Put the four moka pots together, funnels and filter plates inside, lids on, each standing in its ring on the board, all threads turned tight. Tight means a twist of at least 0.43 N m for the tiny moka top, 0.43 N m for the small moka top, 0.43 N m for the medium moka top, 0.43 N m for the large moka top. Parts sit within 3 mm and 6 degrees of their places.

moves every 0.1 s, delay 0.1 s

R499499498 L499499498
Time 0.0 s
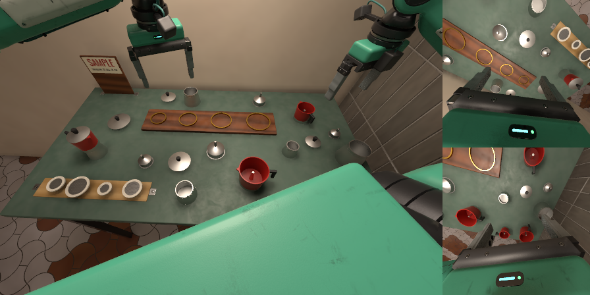C555 R585574350500600500593500536110e649559296 L464569355499600500407499464110e391527299

R499497498 L499497498
R499492499e500492501 L500492499e502494501
R500485499e500484501 L500485499e502486501
R500479498e500480501 L499479498e501482501
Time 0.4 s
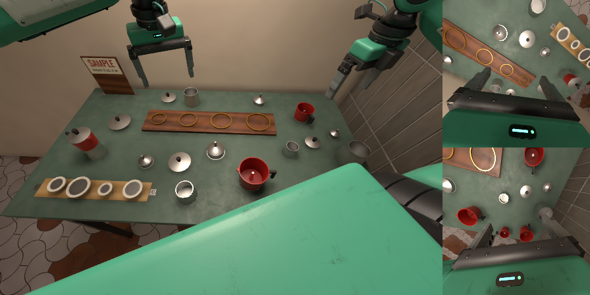C555 R585574350500600499593500536110e649559296 L464569355499600499407499463110e392526298

R499474498e499477502 L499475498e502480501
R499475498e499477502 L499477498e502480501
R499479499e500479501 L500479499e502481501
R500480499e500480501 L500480499e501482501
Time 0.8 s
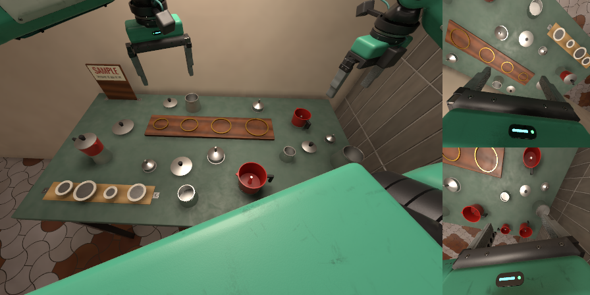C555 R585572350500600500593500536110e649558296 L464567355499600499407499463110e392526299

R500480499e500479500 L499480498e501481501
R499480498e500479500 L499480498e501481501
R499478498e500479501 L499479498e501481501
R499479498e500479501 L499480498e501481501
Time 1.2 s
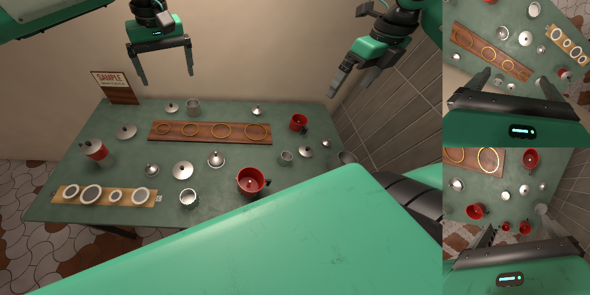C555 R585572350500600500593500536110e649558296 L464568355499600499407499463110e392526298

R499479498e500479501 L499479498e502481501
R500481498e500481501 L500481499e502483501
R500483499e500482500 L500483499e502484502
R499484499e500481500 L499484498e501484502
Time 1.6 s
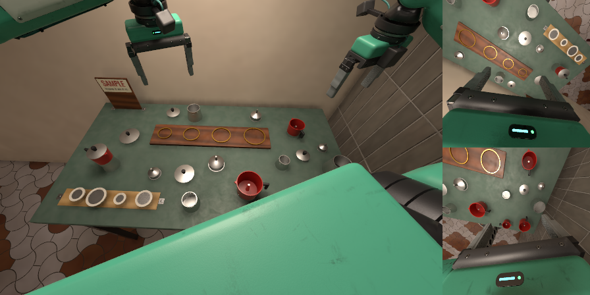C555 R585573350500600499593500536110e649559296 L464568355499600499407499463110e392526298

R499487498e500483499 L499487498e500486501
R499493498
R499497498
hold
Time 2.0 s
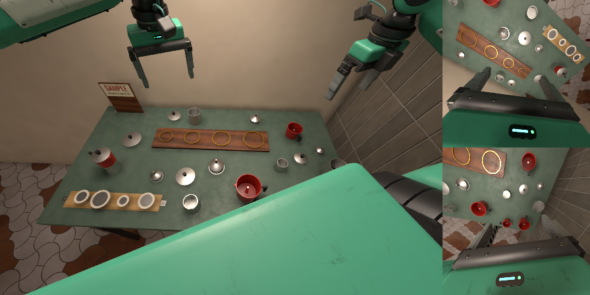C555 R585574350500600500593500536110e649559296 L464569355499600499407499463110e391527299

hold
hold
hold
B502508494
B505522483
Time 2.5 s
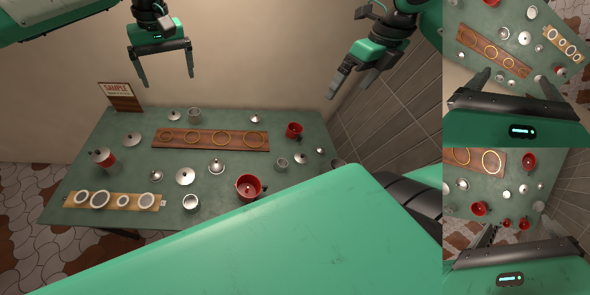C555 R585574350500600500593500536110e648559295 L464569355499600499407499463110e390526299

B508536472
B510546464
B512551461
B512549462
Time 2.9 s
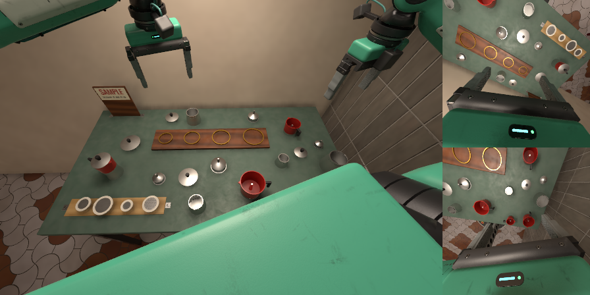C555 R584574350500600500593500536110e647558294 L463569355499600499407499463110e388527299

B509540467
B506528477
B503513490
hold
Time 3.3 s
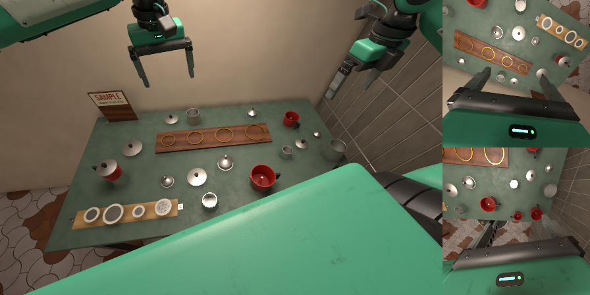C555 R585574350500600500593500536110e651559296 L465569355500600499407499464110e393526299

hold
hold
hold
hold
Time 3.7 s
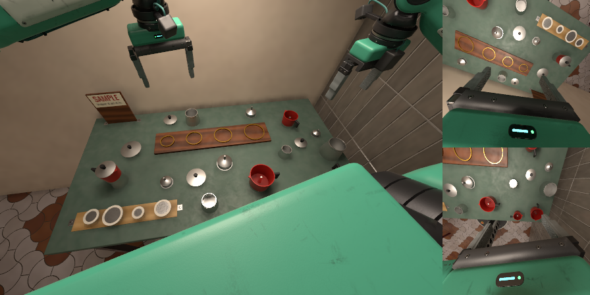C555 R585574350499600499593501536110e649559296 L464569355499600499407499464110e391526298

L498499498
R500500499
R501501500
R499501501500499501500
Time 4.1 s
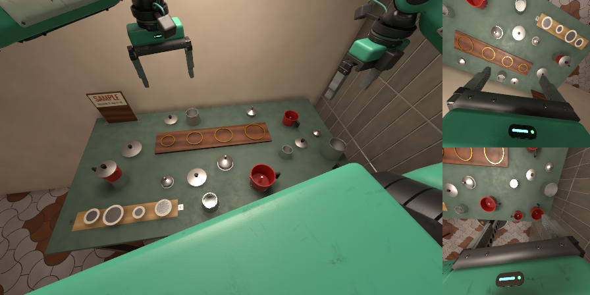C555 R585574350500600500593500536110e650559296 L464569355499600499407499463110e392526299

R497502502
R496503503
R495504504499499501500
R495505505e498499505 Le502500501
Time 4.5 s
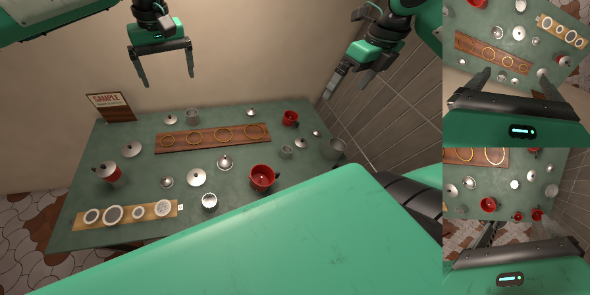C555 R584576352499600499593501537110e649558297 L464569355499600499407499463110e392526299

R496506505500498501500e497501505
R496507506500498501500e498498504
R496509507499498501500e499496503
R496509508e498495503
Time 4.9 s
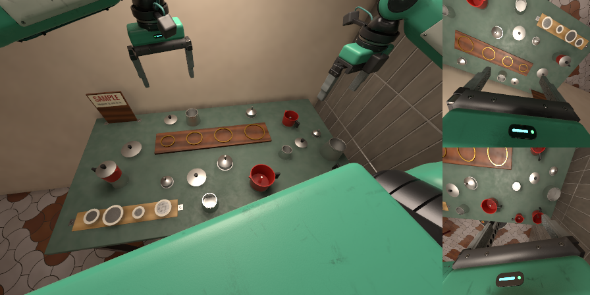C555 R582580355497600498592503539110e648558298 L464569355499600499407499463110e392526298

R495510508500499501500e498495503
R496511509500498502500e498495503
R498512509e499494503
R499512509500499501500e499493503
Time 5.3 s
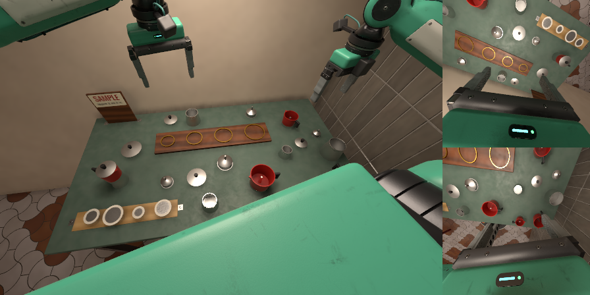C555 R581585360495600497591506541110e648556299 L464569355499600499407499463110e392526298

R500513510e499492503
R502514510500499500500e499492503
R503515509
R505516509500499500500
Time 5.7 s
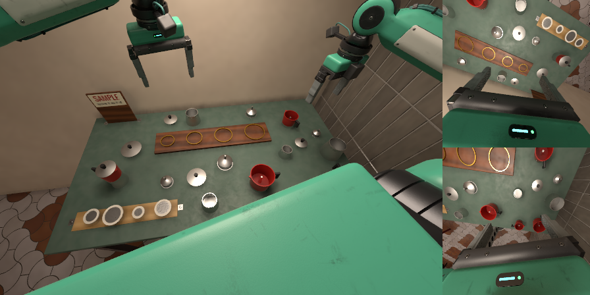C555 R582592365495600496590506543110e648554300 L464569355499600499407499464110e392526298

R508516509e500499501
R510517509501500500500e501503499
R512518508e501507499
R514518507501501499500
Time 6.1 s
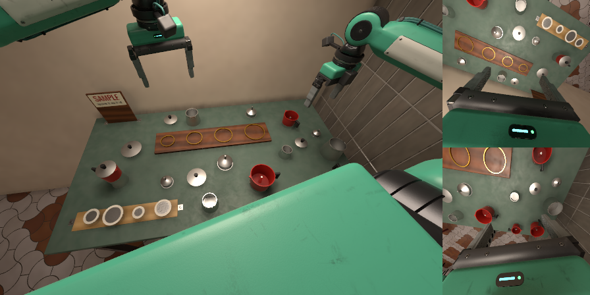C555 R586599370495600496590506543110e648556300 L464569355499600499407499463110e392526298

R515518506
R517519505501501499500e499528496
R519519504e496552495
R521523504502501499500
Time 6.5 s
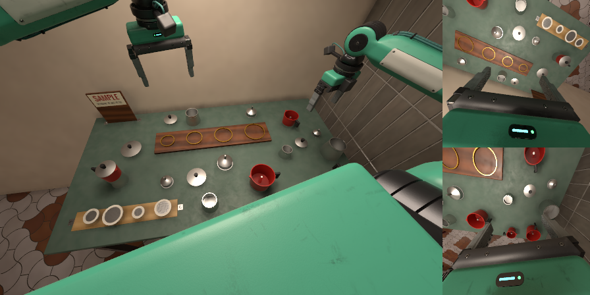C555 R593608373496600497591505542110e647571297 L464569355499600499407499463110e392526298

R522524502
R522520500501501498500
R522519498501502498500
R522519497
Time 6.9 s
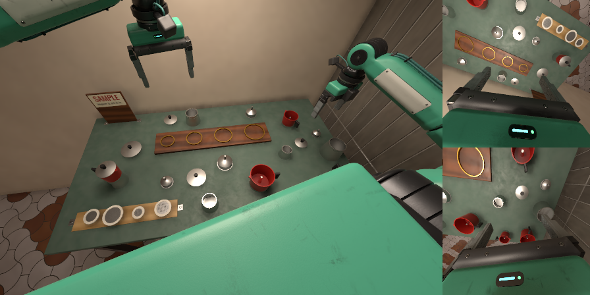C555 R603618374497600499591503541110e646582292 L464569355499600499407499463110e391526298

R522520496500501499500
R521519496501501499500e500511488
R520518495501501499500e501508488
R519518494500502499500e501506489
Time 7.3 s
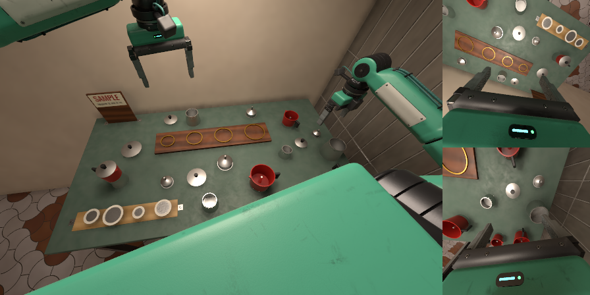C555 R613627373498600499592502539110e646588286 L464569355499600499407499463110e391526298

R518517494e501504490
R516515493e502502490
R514515493501501499500e502501491
R513514493
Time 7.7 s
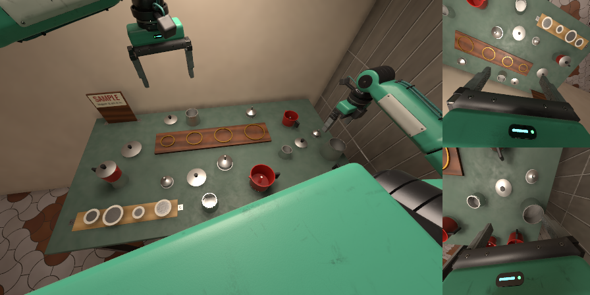C555 R621635371499600499593501537110e647590281 L464569355499600499407499463110e391526298

R511512493e502499493
R509510494
R508509495
R506507495
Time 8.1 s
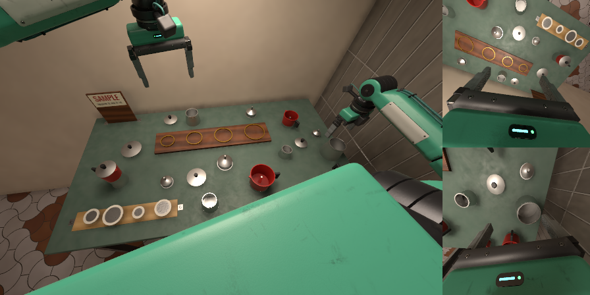C555 R626641369499600500593501537110e647591277 L464569355499600499407499463110e391526298

R504505495
R503503496
hold
hold
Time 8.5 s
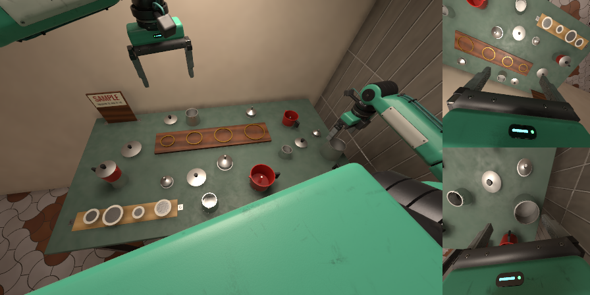C555 R628644368500600500593500537110e647592276 L464569355499600499407499463110e391526298

R499499499
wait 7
R500498498
R501498496
R502498495e509475501
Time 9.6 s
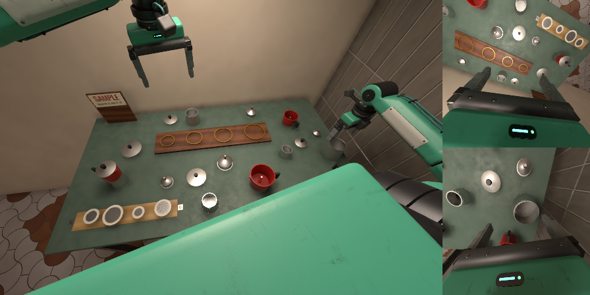C555 R628644367500600500593500537110e647592275 L464569355499600499407499463110e392526298

R502498496
hold
hold
hold
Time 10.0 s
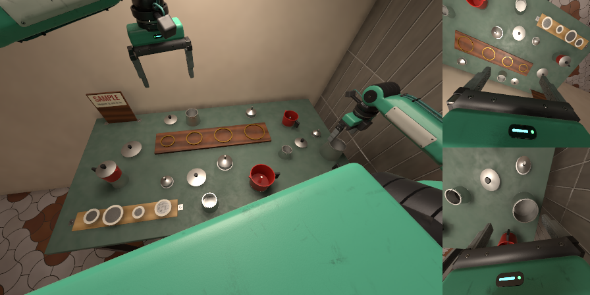C555 R629644367500600500593500537110e649587275 L464569355499600499407499463110e391526299

R503504499500500499500 L501506495
R506511500 L503514489
R510518502 L506526482
R512522504 L508536477
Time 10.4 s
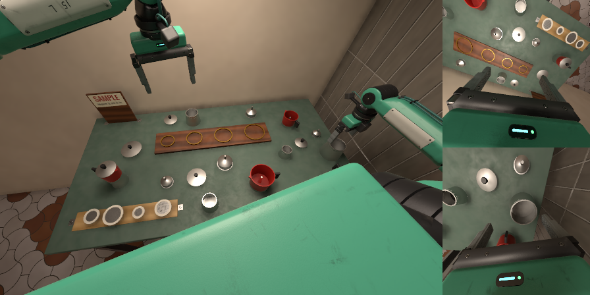C555 R632649367500600500593500537110e649587276 L466576351499600500407499463110e390529299

R510520503 L510544473
R506514501500500500483 L511548471500500500464
R502507500 L512550469
L512550468500500499500
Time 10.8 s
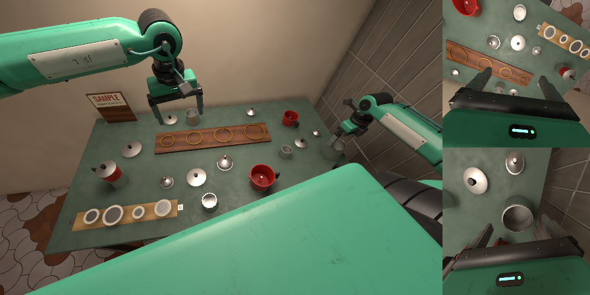C555 R635656369500600499593500537093e649587277 L471597339499600500407499463085e387539299

R500499498 L512549469e501524504
L512549469e505522505
L512550469
L512550470
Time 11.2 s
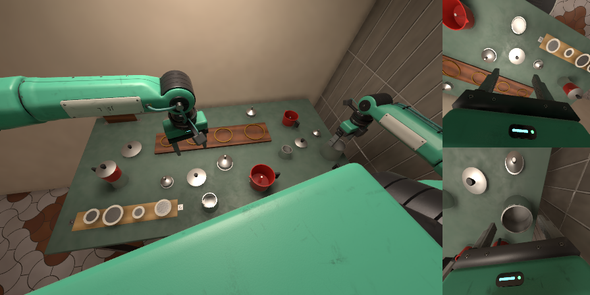C555 R635656369500600500593500537093e649588277 L476619326499600500407499464074e388550301

R499498499 L512550470
L512550469
L512548470501500499500
L511546472
